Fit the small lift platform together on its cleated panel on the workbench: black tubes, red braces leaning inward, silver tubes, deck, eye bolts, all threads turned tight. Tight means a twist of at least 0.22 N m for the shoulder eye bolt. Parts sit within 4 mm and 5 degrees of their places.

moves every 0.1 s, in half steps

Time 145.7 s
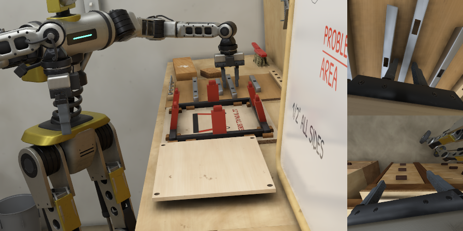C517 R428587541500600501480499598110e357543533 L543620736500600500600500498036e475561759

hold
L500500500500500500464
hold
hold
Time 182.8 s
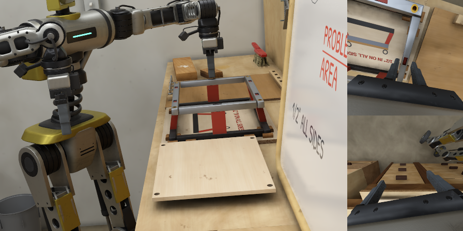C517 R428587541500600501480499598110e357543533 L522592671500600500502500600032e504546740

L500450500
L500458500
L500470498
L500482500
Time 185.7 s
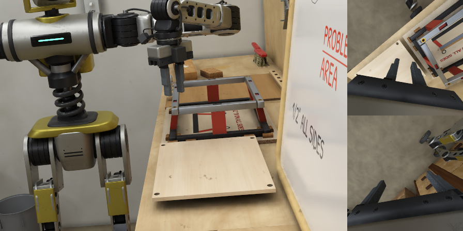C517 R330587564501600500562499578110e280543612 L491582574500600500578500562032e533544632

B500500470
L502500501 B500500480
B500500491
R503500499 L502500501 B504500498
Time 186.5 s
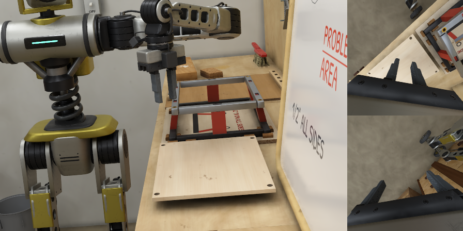C517 R326587554500600500566500575110e277543609 L487582557500600500581500558032e531544613

B558500500
B562500500
B562500500
B560500500
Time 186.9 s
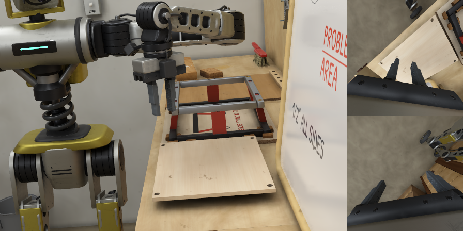C517 R325587527500600500566499575110e277543583 L486582529500600500581500558032e531544587

B555500500
B547500500
B537500500
B525500500
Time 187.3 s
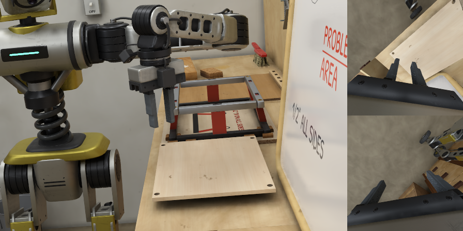C517 R325587508500600501566499575110e276543562 L486582510500600500581500558032e530544566

B512500500
B502500502
B499500508
B499500516
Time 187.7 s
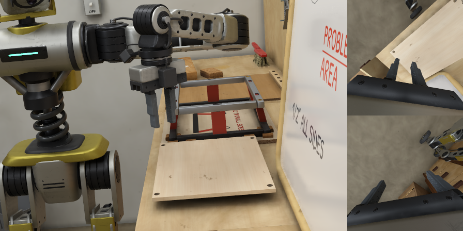C517 R326587506500600500565499576110e276543558 L487582510500600500581500559032e530544564

B500500524
L502500501 B500500531
B501500538
B501500545
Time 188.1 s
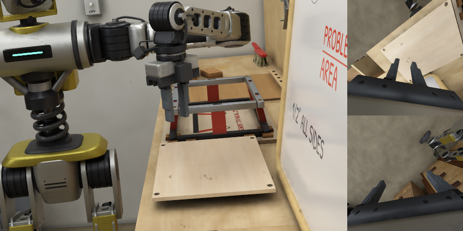C517 R334587499500600500559499581110e280543547 L494582518500600500575500566032e532544576

R501500498 B500500551
B500500557
B500500563
R501500499 B500500568
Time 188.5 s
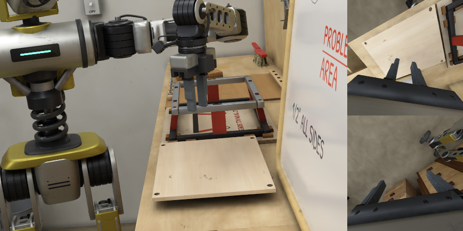C517 R354587488500600501541499591110e290543526 L507582537500600500561500579032e534544599

B500500572
L501500502 B500500575
B500500578
B500500580
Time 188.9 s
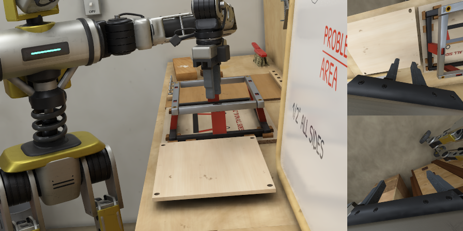C517 R380587479500600501519499598110e309543503 L517582563500600500541500591032e529544628

B500500582
B500500583
B500500583
B500500583
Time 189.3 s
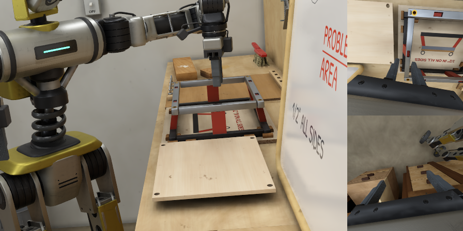C517 R410587477500600501494499600110e335543482 L522582593500600500517500599032e517544659

B500500582
B500500579
B500500576
B500500573
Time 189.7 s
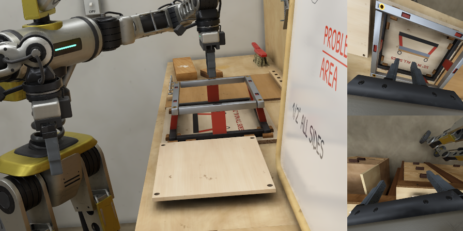C517 R437587482500600501471499596110e364543469 L519582621500600500493500600032e498544685

B500500570
B500500565
B500500560
B500500554
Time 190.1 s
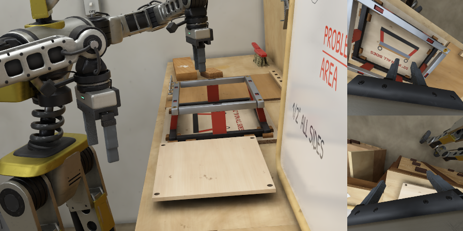C517 R458587491500600501453499588110e390543464 L511582643500600500474500597032e478544702

B500500548
R498500500 L500500498 B500500541
B500500535
B500500528
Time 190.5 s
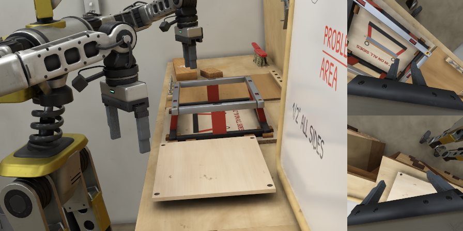C517 R470587499500600500443499582110e406543463 L505582656500600500463500593032e464544711

B500500520
B500500512
R499500497 L501500498
hold
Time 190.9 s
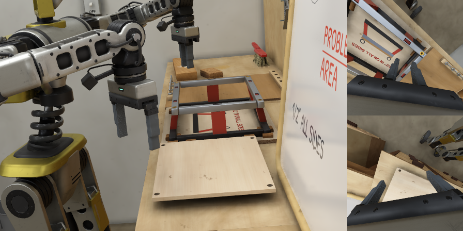C517 R473587501500600500440499580110e412543464 L503582659500600500460500592032e459544713

hold
hold
hold
R509506497500492500500 L501500490500508500500
R524514491500482500496 L503502473500518500506
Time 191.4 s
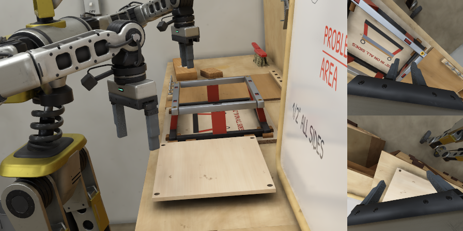C517 R473588500500600500438500579110e412543464 L503582658500600500462500592032e460544713

R546528484500470500500 L505504453500534500500
R564540479500456500496 L507506435500548500520
R578548474500444500500 L509506417500560500500
R589554469501436498500 L511506405500568500518
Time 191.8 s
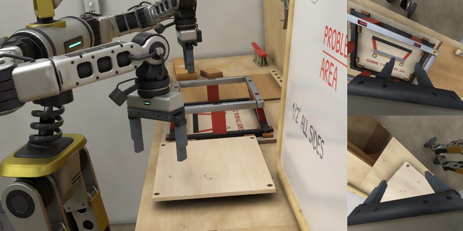C517 R486595496499600501417499556102e421545465 L504583644500600500495500600053e471545706

R591558467501434498500 L510508400500572500500
R588558471500436500500e567516527 L510508402500574500518e572502429
R573552476498448499500e557512525 L510508402500574500500e565496425
R554542482499462497500 L510508402500572500509
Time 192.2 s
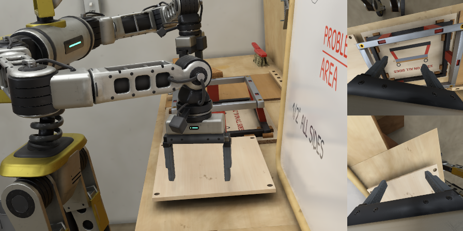C517 R503606490499600501402498518102e435549471 L506584625500600501542499591089e487545690

R532530487499476497500 L510506400500572500500
R515518494501488498500 L510506400498572499500
R505510497 L510508402498572499500
L509508404500572500500
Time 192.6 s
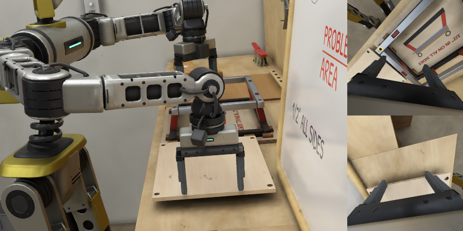C517 R509612488499600501400499502102e439551473 L509586601500600500587499550098e497546671

L510512408500568500500
L509516417500562500503
L507524435498548499500
L505536455498534499500
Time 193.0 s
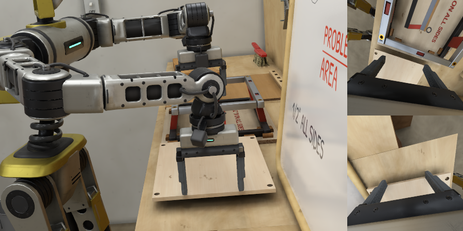C517 R509612488500600501400500502102e438551473 L511589585500600501600500510101e501547653

L504548476500520500500
L501554492e499522497
L501558498e497522508
L500558500498500499500
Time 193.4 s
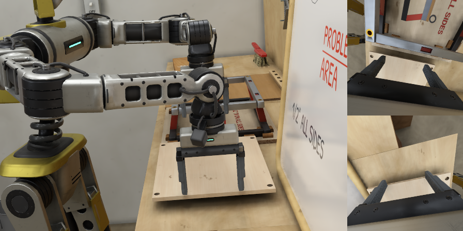C517 R509612488500600501400500503102e438551473 L511601580500600501600500498101e501552651

L499552502
L499544502
L500532500
L500520500
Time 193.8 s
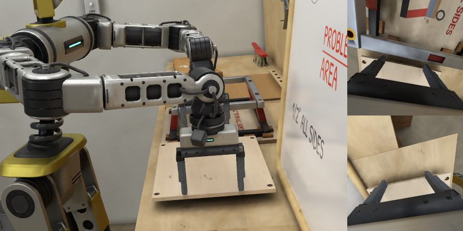C517 R509612488500600501400500503102e438551473 L511611580500600500600500497101e501557651

L501508498
hold
L500500500
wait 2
R501502503 L500502500
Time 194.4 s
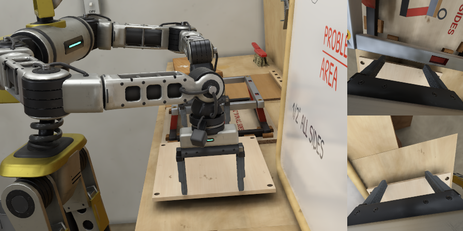C517 R509612488500600501400500503102e438551473 L511612580500600500600500497101e501558651

R501506503498500499500 L500506500
R501510503 L500510500
R501514503 L501514498
R502518501 L499518497
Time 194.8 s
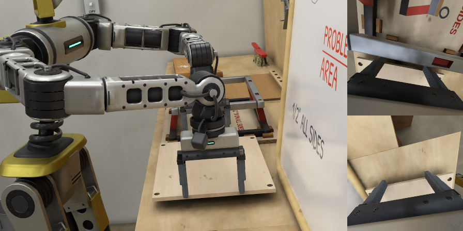C517 R509615489500600500400500503102e439552473 L511615580500600500600500497101e500559651

R502520501 L499520497
R499516504 L501518498
R500512506 L501512496
R500506506 L500506494
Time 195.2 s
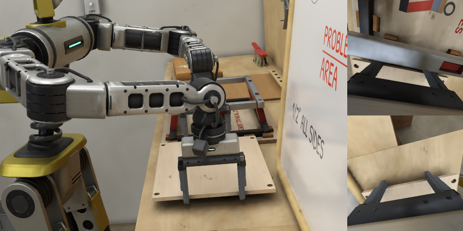C517 R509618490500600500400500503102e439553474 L511618579500600500600500497101e500561650

R499502508 L499502491
R499500508 L499500491
R501500511 L499500489
R500500513 L500500487
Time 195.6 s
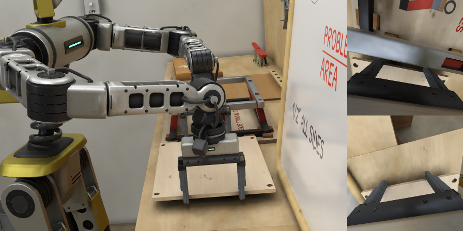C517 R509618490500600499400500503102e440553474 L511618578500600501600500497101e500561649

R501500515
L498500487
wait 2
R501498515 L499496485
R501494515 L499492485
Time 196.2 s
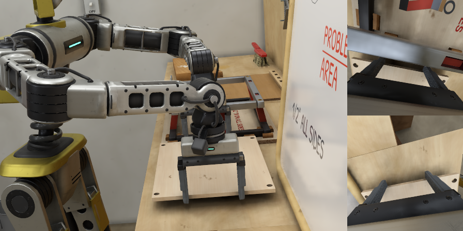C517 R509618490500600498400500503102e439553474 L511618578500600502600500497101e500561648

R501486515 L498484487
R502476518 L498476487
R502466518 L499466489
R502460520 L499456489
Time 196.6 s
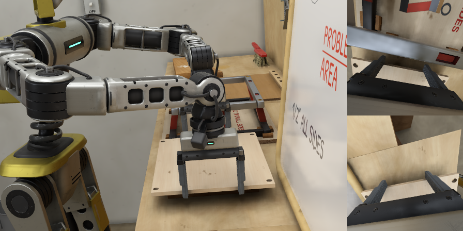C517 R509614490500600498400500503102e439552473 L511614578500600502600500497101e500559649

R503452522 L499448491
R503446522 L498444493e504466506
R502442524 L500440494e504468501
R504440527 L499438496e503470505
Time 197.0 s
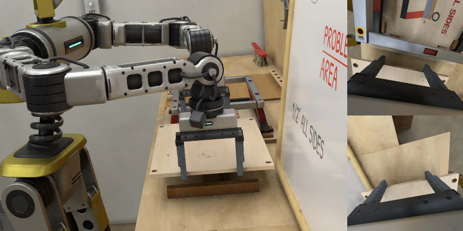C517 R509604491500600498400500503102e439548473 L511604580500600502600500497101e501553650

R504444533 L499442504
R504450544 L500448513
R506460557 L503458528
R510470571e524484517 L505468542
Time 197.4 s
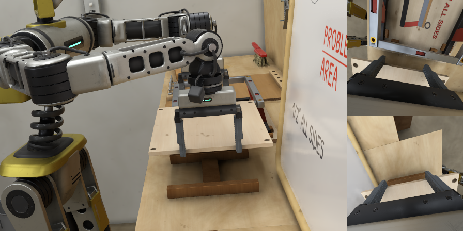C517 R510594497500600498400500503102e442545475 L512594585500600502600500497101e501549655

R511480586e531488521 L507480555
R512488597e535490527 L507486568
R511494605 L507492574
R511494605 L508494577
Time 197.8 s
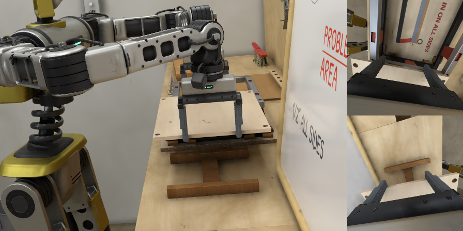C517 R512592513499600498400499503102e449543480 L514592602500600502600500497101e498548670

R511492605505498497497 L508492577
R510494607 L506494576
R510494607 L508494577
R512496608 L508494577
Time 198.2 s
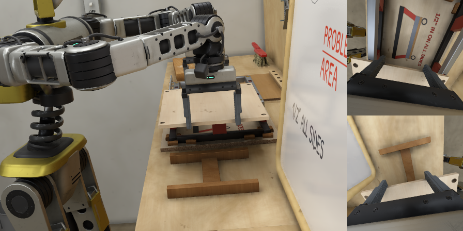C517 R514592532499600497400500503100e458543489 L516591621500600502600500497101e490549686

R510496607e544494557 L508496577
R511496605e540492558 L508496577
R511494605 L508494577496500501500
R511494605 L508494577
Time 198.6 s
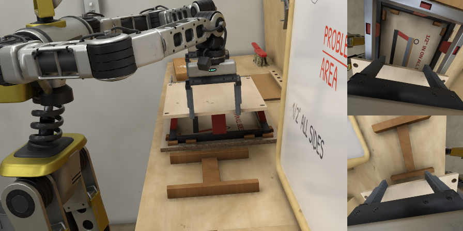C517 R516592551499600497400499502100e467542501 L518591640500600502600500498101e480548699

R510494607 L508496577
R511494605 L508496577
R510496602 L507496572
R507498597e520494572 L507498568
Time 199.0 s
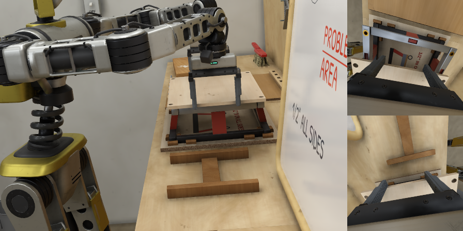C517 R519591570499600497400499502100e473542516 L520591659500600502600500498101e469548707

R507502587 L506502559e467494523
R507502578 L505504548
R506504563 L506504534
R502506549 L502506520
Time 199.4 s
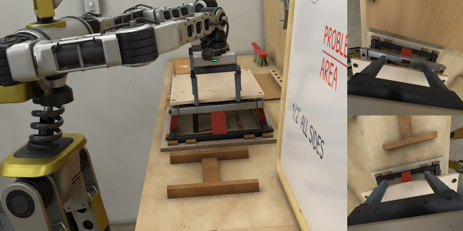C517 R520593584499600497400500502099e476541528 L522592672500600502600500498101e462547711

R501502536 L502504507
R499500527 L501502498
R499498521
hold
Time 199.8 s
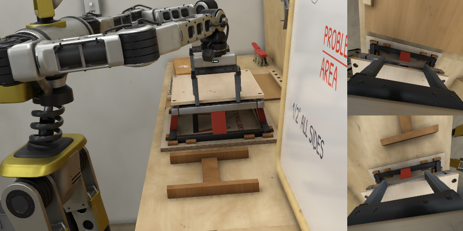C517 R520594587500600498400500502099e476542531 L522593675500600502600500498101e461547712

hold
R499496516 L500498487
R499498516 L500500487
R499500516504502499500 L500502487
R497500516 L501502485
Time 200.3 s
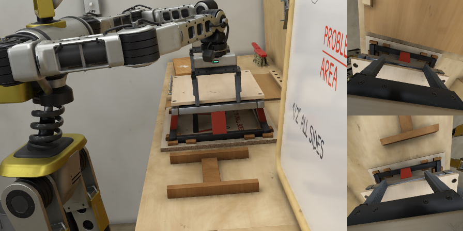C517 R521594587499600498400500502099e476542532 L522594676500600502600500498101e461547712

R497500516 L501504485494502500500
R497502516505502497500 L501504485
R497502516 L501504485
R499502515 L501504485
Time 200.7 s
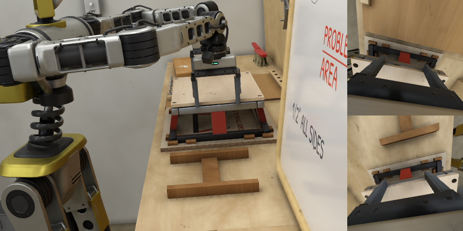C517 R520596587500600497400500503099e476543531 L522596676500600501600500498101e461547712

R499502515 L499502485
R499502516 L498502487
hold
hold
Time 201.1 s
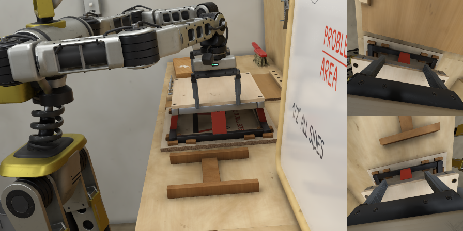C517 R520596587500600497400500502099e476543531 L522596675501600501600499498101e461547712

R497498514
R498498512 L499500489
R497498508 L500500494
R498496506 L499500497
R498496499 L499498502
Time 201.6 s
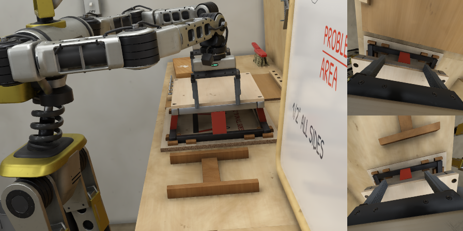C517 R520596587500600498400500503099e476543531 L522596675500600500600500497101e461547712

R499496496 L500498506
R501498492 L499500510
R501500492 L499500508
R500500494 L501500504
